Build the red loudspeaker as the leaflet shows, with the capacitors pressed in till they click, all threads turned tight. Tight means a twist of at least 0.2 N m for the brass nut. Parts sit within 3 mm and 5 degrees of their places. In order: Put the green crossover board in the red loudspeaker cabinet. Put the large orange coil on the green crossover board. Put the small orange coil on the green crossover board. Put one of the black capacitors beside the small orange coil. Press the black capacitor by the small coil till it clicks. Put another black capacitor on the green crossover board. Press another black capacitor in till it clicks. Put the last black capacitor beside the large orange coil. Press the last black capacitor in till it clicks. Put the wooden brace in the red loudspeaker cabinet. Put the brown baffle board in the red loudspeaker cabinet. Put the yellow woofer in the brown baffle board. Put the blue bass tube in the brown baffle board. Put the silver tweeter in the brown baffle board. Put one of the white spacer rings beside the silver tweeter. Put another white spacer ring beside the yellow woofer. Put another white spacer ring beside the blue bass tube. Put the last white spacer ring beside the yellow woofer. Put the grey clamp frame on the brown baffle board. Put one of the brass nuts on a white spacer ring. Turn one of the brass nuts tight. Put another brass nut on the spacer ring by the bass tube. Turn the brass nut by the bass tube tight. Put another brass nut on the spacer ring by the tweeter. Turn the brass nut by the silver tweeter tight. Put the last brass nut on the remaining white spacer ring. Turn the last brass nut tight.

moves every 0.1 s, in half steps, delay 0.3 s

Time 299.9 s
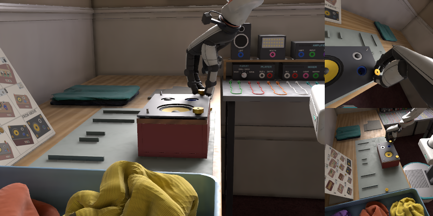C513 R530549538500600500443500582020t521545677i533588678m509586678r486557594l470555585e617410480

R499498502500570500500t504531488i498486495m499488494r500500496l501501496
R498498503500590500500t503529489m500489495r500500496l501501496
R498498503498602499500t503527491m500491497r500500496
R498498503498606499500t503524491i498488496m500492497r500501496l500501497
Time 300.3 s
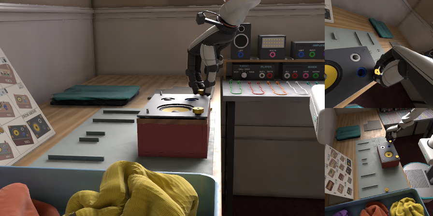C513 R531550538499600500471500596014t521549676i534586677m508582676r486557589l470556580e612411481

R499498502500606497500t503522493i498490497m500493498r500501496l500501497
R499500502500606497500t503519494i498492498m500495498r499501496l500501497
R500500503498606499500t502516495i498493498m500496498r499501496l500501497
R500500503498606499500t502514496i499494498m500496498
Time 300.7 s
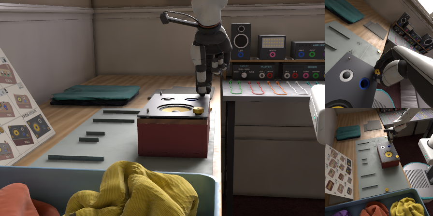C513 R530550538498600500547501588014t521548676i534586677m508582677r486557584l470557576e594415485

R502500504498606499500t502512497i499495499m500497499r500502498l500501498
R502500504497606500500t502511497m500498499l500501499
R502500504497606500500r500502499
R502500504497606500500t502510497i499496498r499502499
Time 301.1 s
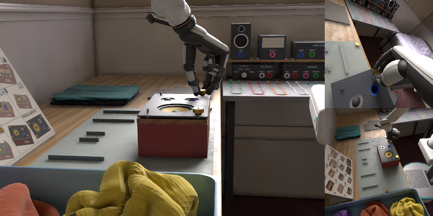C513 R530550538499600501596501527016t521548676i534586678m508583677r486558581l469558573e578424494

R503500502497606500500
R505500504499606502500
R505498504499606502500t503514496i499494498m500496499
R504498501498584503500t504519494i498491497m500494497
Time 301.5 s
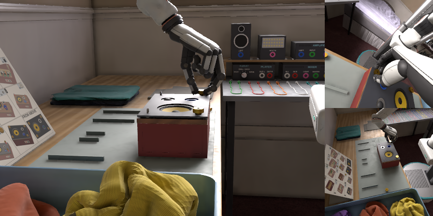C513 R530550539499600501591501459016t520548676i534587678m508583677r486561580l469559572e574430506

R504498501498540503500t504521493i498490497m500493497
Rm500493497
Rt504521493
Rm500492497
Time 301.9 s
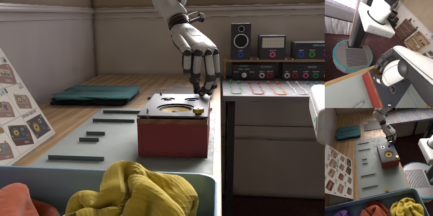C513 R530550539500600501546501411015t520548676i534586677m508583676r485561579l469559572e579430512

Rt502511497i499495499m500496499
R506498499500496500500t499500500i500499500m500499500
R506498499500494500500t500499500i500501500m500501500
R504498501500490500500t500499500i500502500m500502500
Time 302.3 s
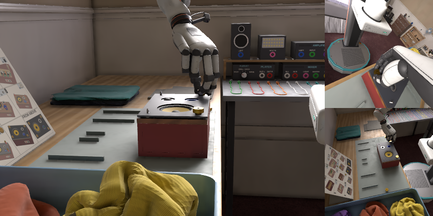C513 R530550539499600501545501411015t521548676i534586678m508583677r485561579l469559572e579430512

R503498500500466500500t500499500i500503500m500503500
R503498500500428500500
R501500498500402500500t500499499i500500499m500501499
R500500497501394498500i500499500
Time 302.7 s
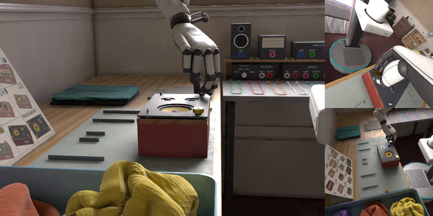C513 R530550539499600500563501422022t520545677i534589678m508587677r485561579l469559572e578430511

R500498497503394500500
R501498498503392500500
R502498497503394500500m500501501r501499502l500499502
R502498497503394500500
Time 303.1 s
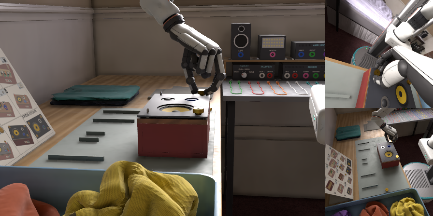C513 R530550539498600499598502481022t520544676i534589678m508587676r485561579l469559572e575428501

R501498498503394500500
R501498498503392500500t501499501i500501500m500502500r500498506l500500502
R504498498503394500500i500502500
R504496498503394500500r499499506l501500502
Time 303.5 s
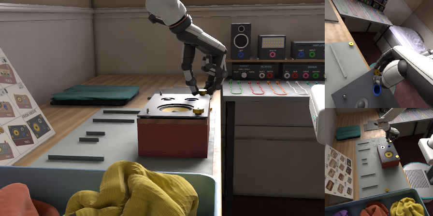C513 R530550539499600499575502566023t520544676i534588678m508588677r486560582l468558574e583420490

R503496500502396501500r499499505l502497505
R503498500500398503500m501501501l502497505
R504498498500402503500r500500503l500499503
R505498496500408503500r500500503l500500502
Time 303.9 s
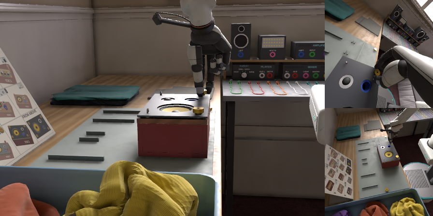C513 R530550539500600500515500599026t521543677i534590678m508590677r486558589l469557577e601413484

R504498498500416503500l500500503
R504498498500450503500
Rl501500503
hold
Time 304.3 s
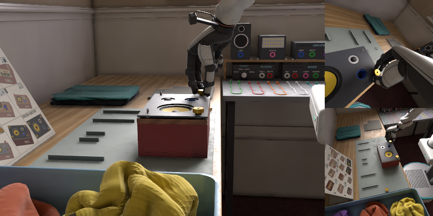C513 R530550539501600500443500582026t521543677i534590678m509591678r486557593l469555582e615410481

hold
R502500501t500503500i500498500m500497500
R500500503500504500500t500505500i500496500m500494500
R500500503500506500500i500496500
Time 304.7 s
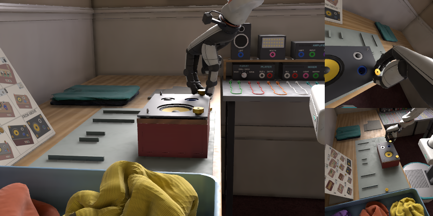C513 R530549538500600500441500581026t521543677i534590678m509591678r486557593l470555585e617410480

R500500500500506500500t500501500i499500500m500499500
R500500500500508500500t501513496i499495498m499495497r500500498l500500498
R500500500500516500500t503525491i498489496m499490494r500500496l501500496
R500498500500546500500t503528490i498487496m499488494r500500496
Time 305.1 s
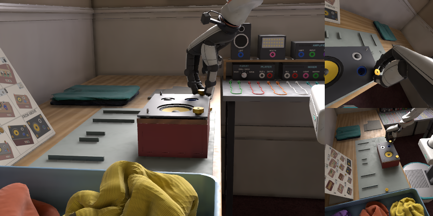C513 R530550539500600500445500584020t521546677i534588678m509587678r486557593l470556585e616410480

R499498502500576500500t503528489i498486495m499489495r500500496l501501496
R498498503500594500500t503528489i497486495r500500496l501501496
R498498503501600498500t504529489m500490496r500501496
R499498502500604497500t504528490m500491497r500501496l500501497
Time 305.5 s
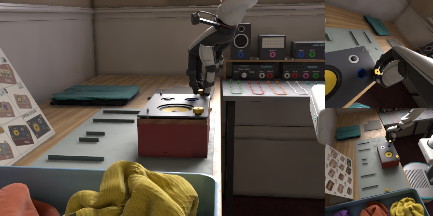C513 R530550538499600500475500597014t521549676i534586677m508583676r486557589l470556580e611411482

R499498502498606499500t504527490i498487496m500492497r500501496l500501497
R500498503498606499500t504525491i498488496m500492497r500501496l500501497
R500498503498606499500t503523492i498489496m500494497r500501496l500501497
R500500503497604498500t503521493i498490497m500495498r500501497
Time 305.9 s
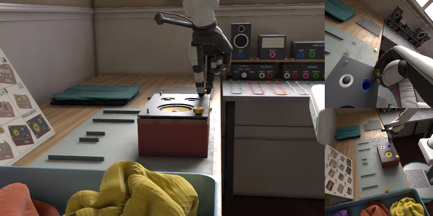C513 R530550538498600500550500586014t520549676i534586677m508583676r486558584l470557576e592416486

R502498504497606500500t503519494i498491497r499502498l500501498
R502498504497606500500t503518494l500501499
R503498502497606500500m500496498r499502499
R503498502497606500500i498492498m500496499r500502499
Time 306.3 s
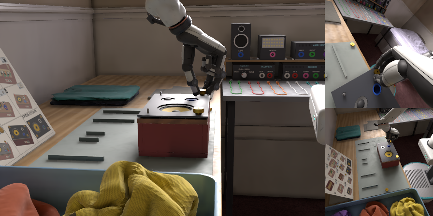C513 R529550539499600501597501523015t520548676i534586677m508583676r486559580l469559573e578425495

R505498504497606500500i498491497
R506498502499606502500
R506498502499606502500
R504498501498574503500
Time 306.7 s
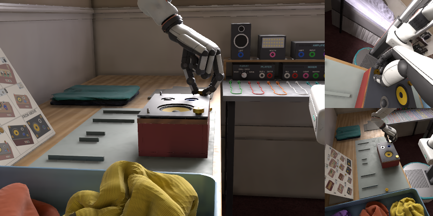C513 R530550539500600501579501438015t520548676i534586677m508583677r486561579l469559572e574431507

R506498499498532503500
hold
hold
R501498498500500500500
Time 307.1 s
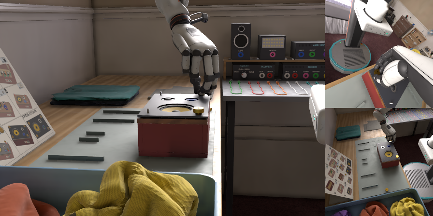C513 R530550540499600501545501411015t519548676i534586677m508583677r486561579l469559572e579430512

hold
hold
Rt505518494
hold
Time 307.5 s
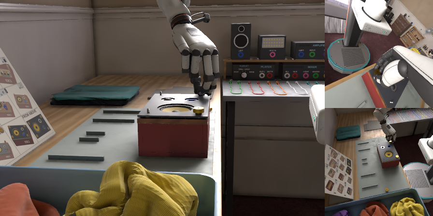C513 R530550540499600501545501411015t520548676i534586677m508584677r486561579l469559572e579430512

hold
hold
hold
R503498500500498500500t503515496i498492498m500497499
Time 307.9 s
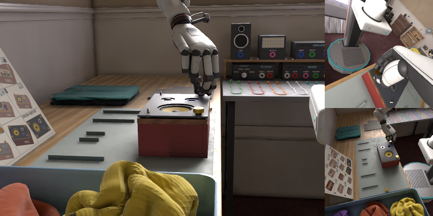C513 R530550540499600501545501411015t521548676i534586677m508583677r486561579l469559572e579430512

R506496499500494500500t501506498i499497499m500499499
R506496499500490500500t500499500i500501500m500501500
R504496498500482500500t500499500
R503498500500448500500t500499500i500502500m500502500
R501498498500412500500t500499500i500503500m500502500
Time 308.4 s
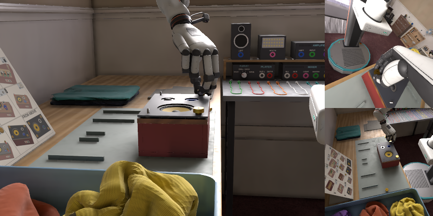C513 R530550540499600500548501412016t520547676i534586678m508584677r486561579l469559572e579430512

R500500497502396501500i500502500m500502500
R500500497503394500500t500500499i501500500
R501498498501394498500i500499500r501500500l499500500
R501498498501394498500m500502500r501499501l500499501
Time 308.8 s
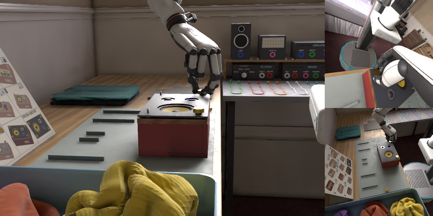C513 R530550539498600499588502452022t521544676i534589677m508587677r486561579l469559572e575430506

R501498498503394500500t500499500r500499502l500499502
R502498497503394500500r499499502
R504496498503394500500i500501500r499499502l501500502
R503498500503394500500
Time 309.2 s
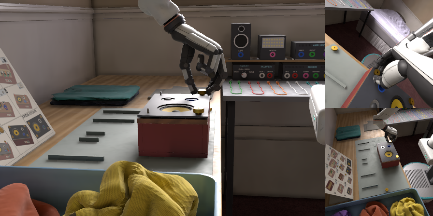C513 R530550539499600499598502521023t521544676i534588677m508588677r487560580l468559573e578424494

R501498498502394501500r500498504l502498503
R502496497502396501500r500499503l501498503
R504496498502398501500t500499501m501501501l501498504
R506498499500400503500t501499501i500501501r500500503l501498504
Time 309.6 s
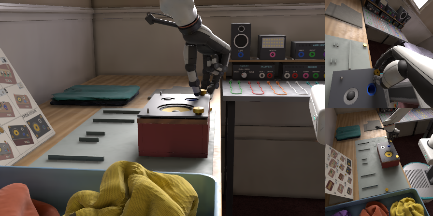C513 R530550539500600499543501590024t521543676i534589677m508589677r486559583l469558575e593416486

R504498498500404503500l501498504
R504498498500410503500m500501500r500500503l501499503
R504498498500432503500r500500503l501500503
R504498498500468503500r500500503
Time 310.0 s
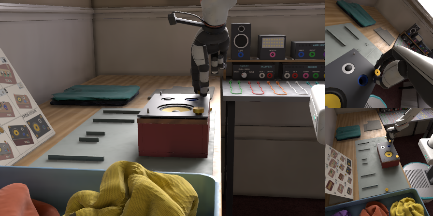C513 R530550539501600499477501597026t521542676i534590678m509590678r486558587l470555580e612411482

Rr500500503
R500498500499500502500r500500503l500501502
R502498501499500502500
Rr500499502
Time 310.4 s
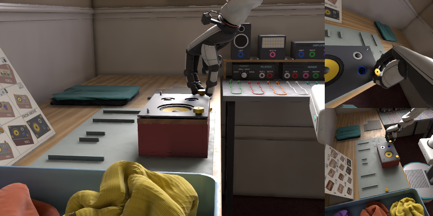C513 R530549538500600500441500581027t521542677i534590678m509591678r486558591l470555583e617410480

hold
R500500500500502500500t500505500i500494500m500495500
R500500503500504500500
R500500503500504500500t500505500m500495500
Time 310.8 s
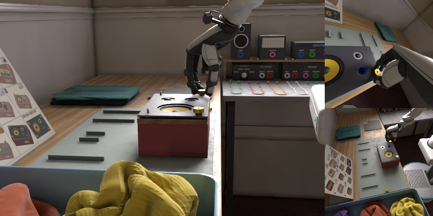C513 R531549538500600500441500581027t521542677i534590678m509591678r486557594l470556585e617410480

R502502501500504500500t500507498i499496498m500498498r500500498l500500498
R500500500500506500500t501512496i498494497m500496497r500500496l501500496
R500500500500510500500m500497498r500500496
R500500500500532500500t501511497i499493498m500496499r500500496l501501496
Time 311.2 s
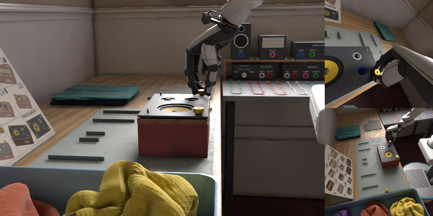C513 R530549539500600500443500582018t522546677i534586679m509586678r486557594l470556585e616410481

R499498502500564500500t502517495i498489497m500493498r500500496l501501496
R499498502500586500500t503525491i498486496m499489496r500500496
R499500502501598498500t503527491r500501496l500501497
R499500502500604497500t503525491m499491496r499501496l500501497
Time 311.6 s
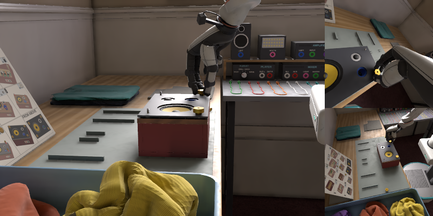C513 R530550539499600500459500591016t521548676i534586678m509585677r486557589l470556580e612411481

R499498502500606497500t503522493i498490497m500494498r499501496l500501497
R499500502498606499500t504519494i498492497m500496498r499501496l500501497
R500500503498604499500t504516496i498493498m500497499l500501497
R500500503498604499500t503513496i498494498m500497499r500502498l500501498
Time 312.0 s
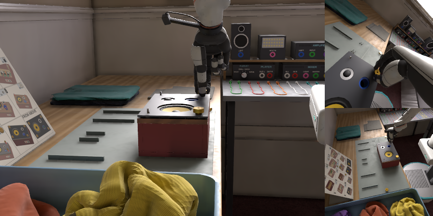C513 R530550539499600500533500595014t520548676i534584678m508583676r486558584l470558576e594415485

R500500503498604499500t503512497m500498499
R500500503497606500500t503510497i499494498r500502499
R502500504497606500500i499495498m501499499r499502499
R502500504497606500500
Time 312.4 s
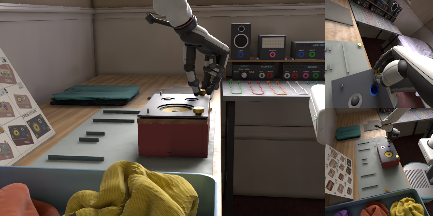C513 R530550539499600501590501543015t520548676i534585678m508584677r486559580l469559573e579424493

R502500504497606500500t503511497i498494498m500498499
R505500504497606500500t503514496i498492498m500495499
R505500504499606502500t504518495i498490497m500493498
R503498502498592503500i498490497m500494498
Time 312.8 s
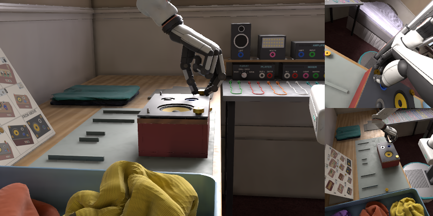C513 R530550539500600501593501464016t521548676i534585678m509585677r485561580l469559572e574431505

R503498502498552503500t504517495
Rt503515495i498491497m500496498
Rt503512497i498493498m500496499
Rt503509498i498494499m500498500
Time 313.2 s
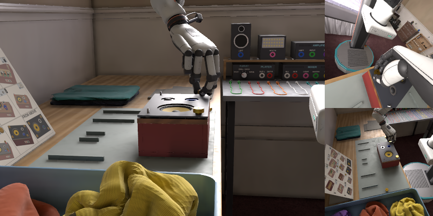C513 R530550540500600500546500411015t521548676i534585678m509585677r485561579l469559572e578431512

Rt503507499i499495499m500499500
Rt503506498i499495498
Rt501503499i500498499
R503498500502498501500t500500499i499500500m500500499
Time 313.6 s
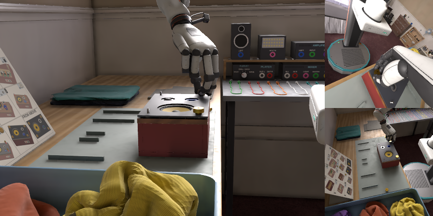C513 R530550540499600500546500411016t521548676i534586679m509585678r485561579l469559572e579431513

R503498500502492501500t500499500i500501500m500501500
R503496500500488500500t500499500i500502500m500502500
R503496500500460500500t500498500i500502500m500502500
R501498498500420500500t500497500i500504500m500503500
R500500497503398500500t500497500i500503500m500503500
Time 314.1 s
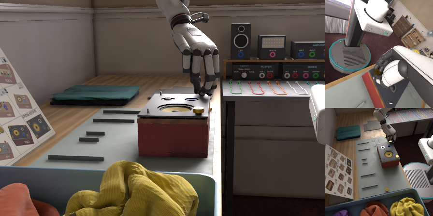C513 R530550540499600500550501413020t521546676i534587679m509587678r485561579l469559572e579430512

R500500497503396500500m500502500
R502498497501396498500r500500504l501498505
R502498497501394498500r501498505l500498504
R502498497503394500500r501497510l500497508
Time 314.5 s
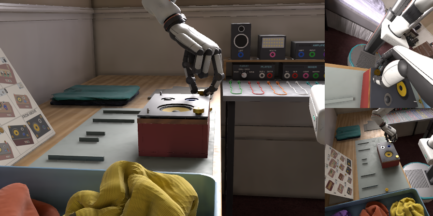C513 R530550540498600500594502465026t521543676i534591679m509591678r485561579l469559572e575429504

R502498497503394500500l500499505
R502498497503394500500r499500505l501500504
R501498498503394500500r499500503l501500502
R503496500503394500500i499500499r500500503l501500502
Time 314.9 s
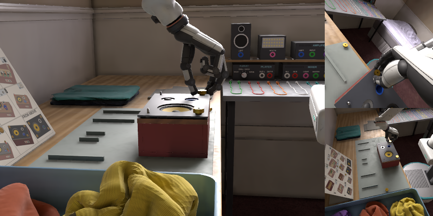C513 R530550539499600499585502552026t521543676i534591679m509591678r486558590l469556581e581422492

R504496498502394501500l501500502
R504498498502396501500r500499501l501500502
R504498498502400501500r500499501
R504498498500404503500l500499501
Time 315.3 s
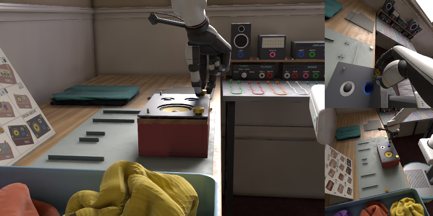C513 R530550539500600499530501595027t521543676i533591678m509591678r486558593l470556583e597414485

R506498499500408503500
R506498499500424503500
R504498498500458503500
hold
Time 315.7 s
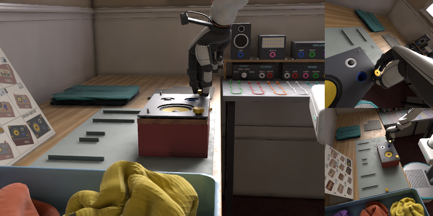C513 R530550539501600500457500590027t521543676i533591678m509591678r486557594l470555584e614411481

R501496498
hold
hold
R500502500500502500500t500503500i500498500m500497500
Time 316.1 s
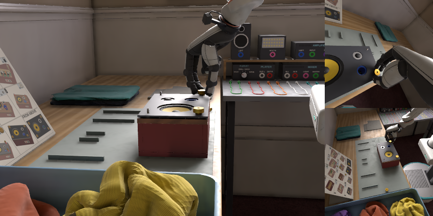C513 R530549539500600500441500581027t521543676i533591678m509591678r486557594l470555584e617410480

R500502500500504500500t500504500i500497500m500496500
R502502501500504500500m500496500
R502500501500506500500t500503500i500497500m500497500
R500500500500508500500t500499500i500497500
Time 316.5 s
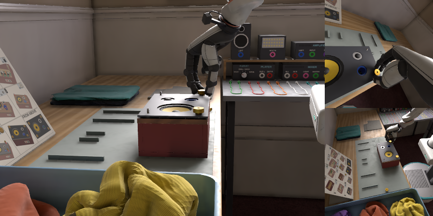C513 R530550539500600500442500582023t521545676i533589678m509588678r486557594l470555584e616410481

R500500500500518500500t501506498i500498499m500497499r500500499
R500500500500546500500t502519494i499493497m500492496r500501496l501501497
R500498500500574500500t503530490i498488496m499488494r500500496l501501496
R497498500500592500500t504533487i498485495m499488494r500500496
